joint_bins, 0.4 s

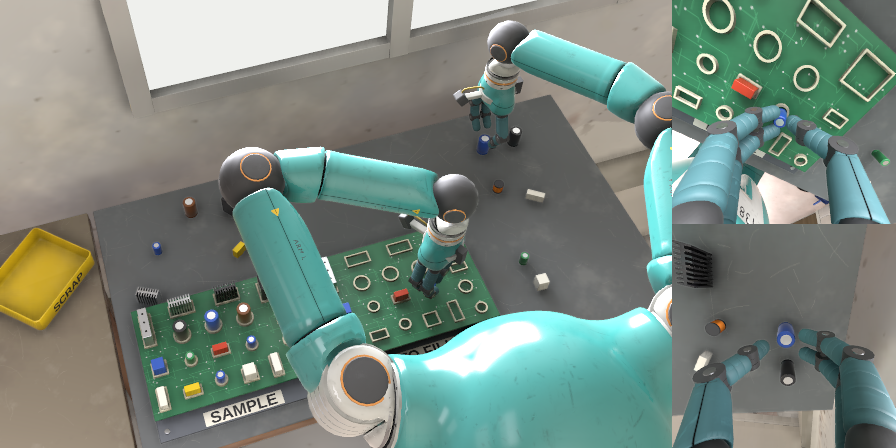R joints 125 49 -96 63 108 -82 32, 645 -158 58, 0 0 -100, 99 11 0, 32, tips 0 -25 145, 12 24 147, -12 24 147. L joints 129 49 -86 127 -79 79 51, 346 33 59, -1 3 -100, 60 -80 -2, 5, tips 0 10 145, 12 -12 146, -12 -12 146. Torso joints 364. Base. Camera -328 350 1289, 55 -12 -83, -20 -98 1

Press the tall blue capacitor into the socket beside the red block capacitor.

123 126 128 128 126 132 128 35 128 135 128 128 121 128 128 121 128 125 128 126 131 120 125 132 5 128 130 129 128 126 129 128 128 128 128 128 128 128
